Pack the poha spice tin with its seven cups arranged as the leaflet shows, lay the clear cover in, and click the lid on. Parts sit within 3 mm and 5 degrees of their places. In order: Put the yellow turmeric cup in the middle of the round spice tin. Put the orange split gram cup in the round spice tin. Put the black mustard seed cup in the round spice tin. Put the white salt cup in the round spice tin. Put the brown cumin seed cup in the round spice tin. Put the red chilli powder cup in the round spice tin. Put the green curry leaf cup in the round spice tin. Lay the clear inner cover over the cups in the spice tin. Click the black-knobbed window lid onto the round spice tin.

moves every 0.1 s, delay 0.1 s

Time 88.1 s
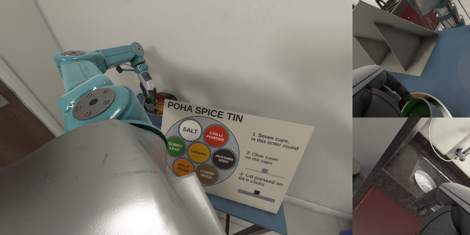C546 R633605146500600500590500457096t515488623i521606624m504606625e561541105 L470615386500600500433500574036t515488624i515420625m506455563e433553343 E568545

L499523499e503504501
L500523500e505503503
L499523500
L500521500
L500517500
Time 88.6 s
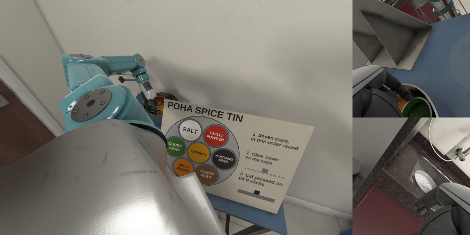C546 R633605146500600499590500457096t515488623i521606624m504606625e561541105 L470627385500600499433500574036t515488624i515420625m506455563e435555344 E568545

L500511500501501500500
L500506500
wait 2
Lt500492499i501508499
Lt500497500i500503500
L500500500500499500500t500501500i500499500
Lt500501500i500499500
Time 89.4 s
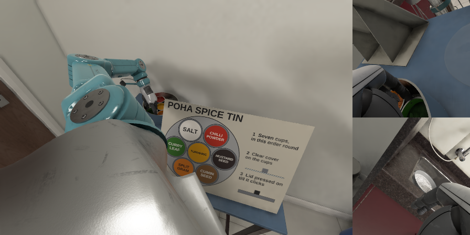C546 R633605146500600500590500457096t515488623i521606624m504606625e561541105 L470631385500600500434500575036t515488624i516419625m506455563e437556345 E568545

Lt500502500i500498500
L500498500t500502500i500498500
L500487500500501500500t500503500i500498500
L499475499500502500500t500502500
L492470490500505500500t500501500i500498500m500500502
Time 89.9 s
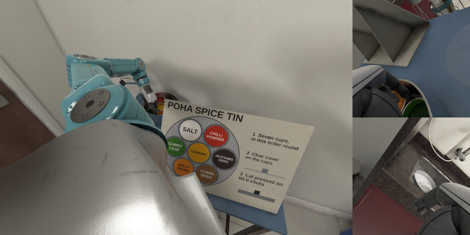C546 R633605146500600499590500457096t515488623i521606624m504606625e561541105 L470629385500600500434500575040t515491624i515417625m506455563e436556344 E568545

L483472479499509500500t500499500i500499500m500501505
L475485469499514500500t500499500m500502507
L472500464500518500500m500501508
L471510462500519500500m500500506
L470515462499519500500m500500504e479502475
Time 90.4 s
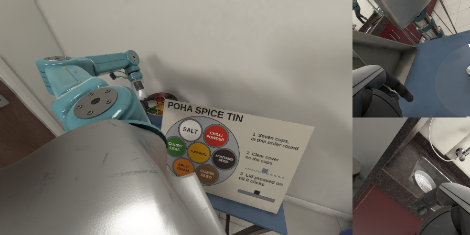C546 R633605146500600500590500457096t515488623i521606624m504606625e561541105 L461619373500600501450500586040t515491624i515415625m506457570e425553334 E568545

L470517462499519500500m500500502e482504476
Re499502500 L472518464499518500500e483500477
L475517468499516500500
L480514475500513500500e491493487
L489509486500507500500e496492495
